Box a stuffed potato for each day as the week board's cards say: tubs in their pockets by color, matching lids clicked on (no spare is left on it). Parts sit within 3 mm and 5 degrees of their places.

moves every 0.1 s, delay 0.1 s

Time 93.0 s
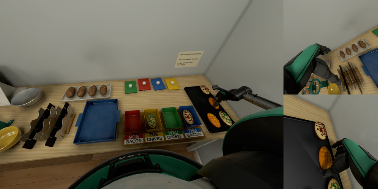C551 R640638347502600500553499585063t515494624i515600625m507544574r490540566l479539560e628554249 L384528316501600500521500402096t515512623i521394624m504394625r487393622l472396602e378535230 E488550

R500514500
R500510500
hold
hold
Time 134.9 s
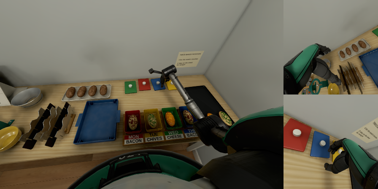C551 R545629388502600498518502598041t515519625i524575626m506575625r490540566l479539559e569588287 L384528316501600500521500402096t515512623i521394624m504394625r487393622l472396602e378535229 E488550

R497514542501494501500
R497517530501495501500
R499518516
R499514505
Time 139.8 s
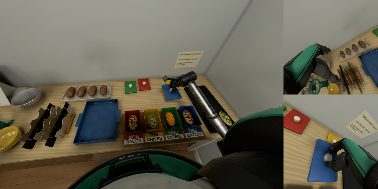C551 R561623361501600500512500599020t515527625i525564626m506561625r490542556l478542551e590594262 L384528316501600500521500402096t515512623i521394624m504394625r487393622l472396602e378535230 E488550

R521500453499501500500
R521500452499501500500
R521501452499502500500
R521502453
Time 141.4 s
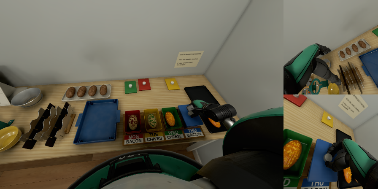C551 R582627318501600500520500598020t515527625i525564626m506561625r490542556l478542551e599583212 L384528316501600500521500402096t515512623i521394624m504394625r487393622l472396602e378535230 E488550

R502503501500501500500
R500504500
R500505500
R500505500
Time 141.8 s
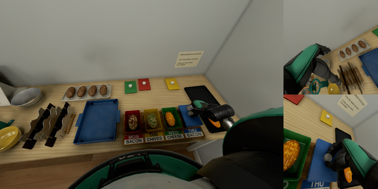C551 R582628318501600499521500598020t515527625i525564626m506561625r490543556l478542551e598584212 L384528316501600500521500402096t515512623i521394624m504394625r487393622l472396602e378535230 E488550

R500504500
hold
hold
R500505500
R500509500
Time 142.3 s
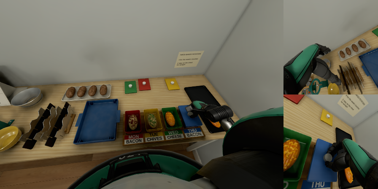C551 R583630318501600500521500598020t515527625i525563626m506561625r490543556l478542551e598584212 L384528316501600500521500402096t515512623i521394624m504394625r487393622l472396602e378535230 E488550

R500513499
R500517499t502524493i498488496m500492496
R501517499
R501516499
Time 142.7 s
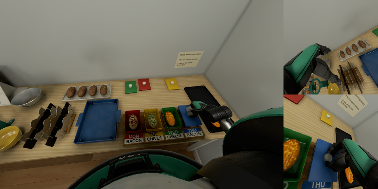C550 R583630319501600500521499598020t515527624i525564626m506561625r490543556l478542551e598584213 L384528316501600500521500402096t515512623i521394624m504394625r487393622l472396602e378535231 E488550

R501512500
R501508500
R500504499500500500500
R500501499e502497498
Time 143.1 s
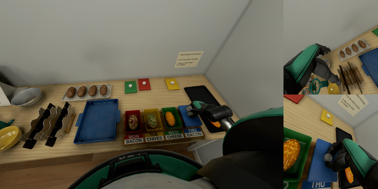C551 R583630319501600500521500598020t515527624i525564626m506561625r490543556l478542551e598584212 L384528316501600500521500402096t515512623i521394624m504394625r487393622l472396602e378535230 E488550

R500500500
hold
hold
R500500500
R500499500
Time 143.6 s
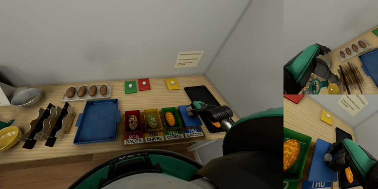C551 R583630318501600500522500598020t515528625i525564626m506561625r490543556l478542551e598584212 L384528316501600500521500402096t515512623i521394624m504394625r487393622l472396602e378535230 E488550

R501499500
hold
R501499500
hold
R501500500
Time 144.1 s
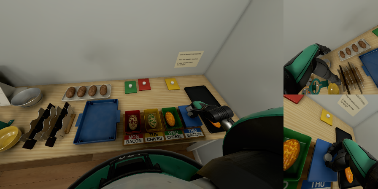C551 R583630318501600500521500598020t514528625i525564626m506561625r490543556l478542551e598584212 L384528316501600500521500402096t515512623i521394624m504394625r487393622l472396602e378535230 E488550

hold
R500501500
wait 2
Rt502512497i498493498m500495498
Rt500499500i500499500m500499500
Ri500501500m500501500
Rt500499500i500502500m500502500
Rt500499500i500502500m500503500
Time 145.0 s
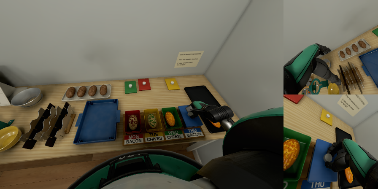C551 R583630318501600500521500598024t514526625i525566626m506563625r490543556l478542551e599584212 L384528316501600500521500402096t515512623i521394624m504394625r487393622l472396602e378535230 E488550

Rt500497500i500503500m500503500
Rt500492500i500508500m500509500r500498503l501498502
Rt501487499i499510499m500512500r500497504l500499503
Rt501487499i499509499r500498506l501498505
Rt501490499r500500504l500499504
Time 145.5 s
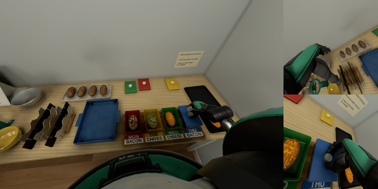C551 R583630318501600500521500598042t515517624i525574625m506574625r490540559l478541553e598584212 L384528316501600500521500402096t515512623i521394624m504394625r487393622l472396602e378535230 E488550

Rt501497500r500500503
Rt500503501i499500501m500502501r500500502l500500502
R500496500t500505501r500500502
R500488500t500505500m501502500r500500502l501500502
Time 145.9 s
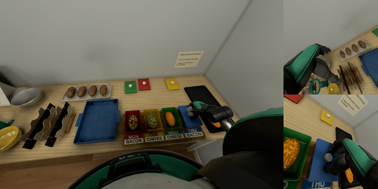C551 R583630318501600500521500598050t515512624i524578625m506576625r490540563l478540557e598584212 L384528316501600500521500402096t515512623i521394624m504394625r487393622l472396602e378535230 E488550

R500479501t500507499i500497499m500497499
R500471503t500501500i500499500m500500499r500500502
R499475515r500500501l500500501
R497490533i500501500m500501500
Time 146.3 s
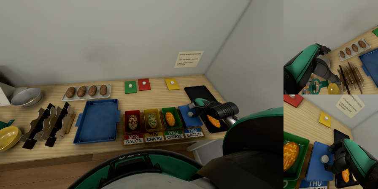C551 R583622319501600500521500598042t515519624i523576625m506576625r490540565l479540559e600583213 L384528316501600500521500402096t515512623i521394624m504394625r487393622l472396602e378535230 E488550

R497503546499499500500
R497508550
R497509550
R496510549
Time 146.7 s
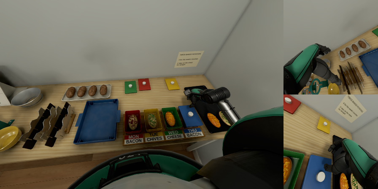C551 R581621338501600499521501598045t515517624i523576625m506577625r490540566l479539560e602589238 L384528316501600500521500402096t515512623i521394624m504394625r487393622l472396602e378535229 E488550

R496510549501499499500
R496510549
R496510550501499500500
R496511550
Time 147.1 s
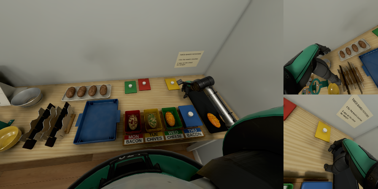C551 R580625357502600499520501598045t515517624i523576625m506577625r490540566l479539560e600590253 L384528316501600500521500402096t515512623i521394624m504394625r487393622l472396602e378535230 E488550

R496511550
R496510549
R496510549501499500500
R496511549
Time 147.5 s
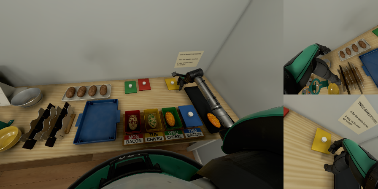C551 R578630381501600498519502598045t515517624i523576625m506577625r490540566l479539560e589588277 L384528316501600500521500402096t515512623i521394624m504394625r487393622l472396602e378535229 E488550

R496510547
R496510542
R496510532
R497512520
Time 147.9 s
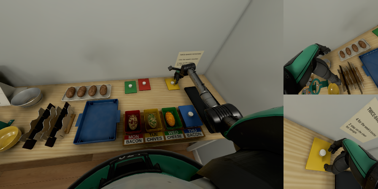C551 R577634400501600498518502598045t515517624i523576625m506577625r490540566l479539560e579579294 L384528316501600500521500402096t515512623i521394624m504394625r487393622l472396602e378535229 E488550

R499510510501499499500
R499505503
hold
hold
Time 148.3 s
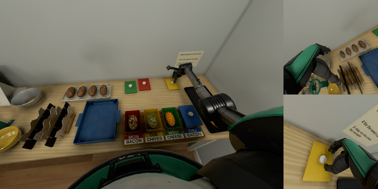C551 R576637404502600498517501599045t515517624i523576625m506577625r490540566l479539560e576577297 L384528316501600500521500402096t515512623i521394624m504394625r487393622l472396602e378535229 E488550

hold
R497505499500500501500
R496510498501500501500
R497513497501500501500
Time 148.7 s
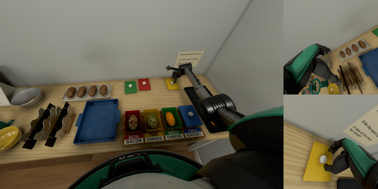C551 R575638404501600499517501599045t515517624i523576625m506577625r490540566l479539560e576577297 L384528316501600500521500402096t515512623i521394624m504394625r487393622l472396602e378535230 E488550

R498514498
R499512499
R499508500
R500504500
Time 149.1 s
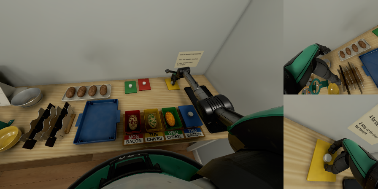C551 R574644403500600499517501599045t515517624i523576625m506577625r490540566l479539560e575578296 L384528316501600500521500402096t515512623i521394624m504394625r487393622l472396602e378535230 E488550

hold
hold
Rt500505500i500495500m500496500
Rt500505500
Rt500505500m500496500
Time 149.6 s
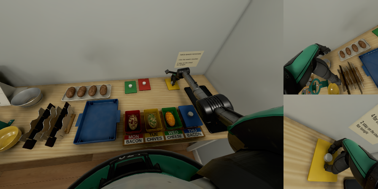C551 R574645403500600499517501599043t515517624i523575625m506576625r490540566l479539560e574578297 L384528316501600500521500402096t515512623i521394624m504394625r487393622l472396602e378535230 E488550

Rt500505500i500496500m500496500
Ri500496500m500496500
Rt500505500i500496500m500496500
Rt500505500i500501500m500496501
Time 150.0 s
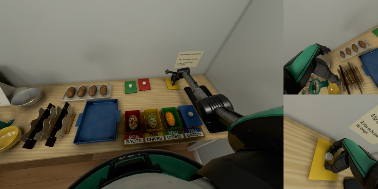C551 R574645403500600499517501599034t515521625i524570625m506570625r490540566l479539560e574578297 L384528316501600500521500402096t515512623i521394624m504394625r487393622l472396602e378535230 E488550

Rt500506500m500496501
Rt500506500m500495500
Rt500506500m500500499
Rt500506499
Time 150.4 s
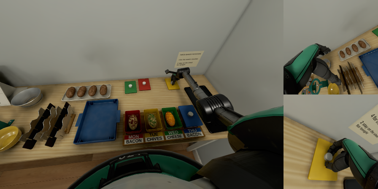C551 R574645403500600499517500599028t515526625i524571625m506567626r490540566l479539560e574578297 L384528316501600500521500402096t515512623i521394624m504394625r487393622l472396602e378535230 E488550

Rt500507499
hold
Rt499500500
Rt500506498i500496499m500496499r500500499l500500499
Rt501514495i499492498m500492497r500500497l500500497
Rt502520493i499489498m500489496l501500497
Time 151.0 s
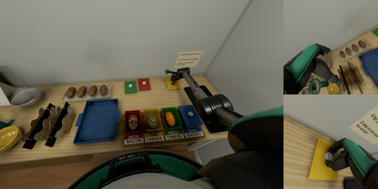C551 R574645403500600499517501599024t515530624i524571625m506568625r490540566l478539559e574578297 L384528316501600500521500402096t515512623i521394624m504394625r487393622l472396602e378535230 E488550

Ri499490498r500500497
Rr500500497l501501498
Rl501500498
R500498500r500500497l500500498
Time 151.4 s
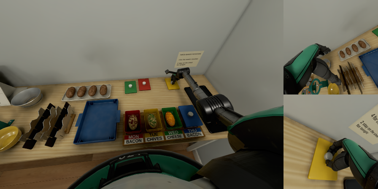C551 R574645403500600500517500599021t515532624i524569625m506566625r490540562l479540556e574578297 L384528316501600500521500402096t515512623i521394624m504394625r487393622l472396602e378535230 E488550

R500494500l500500498
R500486500r500501497l500500498
R499477499
R495469491r500501498l500501498
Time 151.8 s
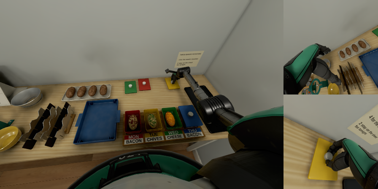C551 R574642403500600500517500599021t515532624i524569625m506566625r490540559l479540553e575578296 L384528316501600500521500402096t515512623i521394624m504394625r487393622l472396602e378535229 E488550

R489464481
R482467470
R476475460r500501499l500501499
R474485454499499500500e515518467
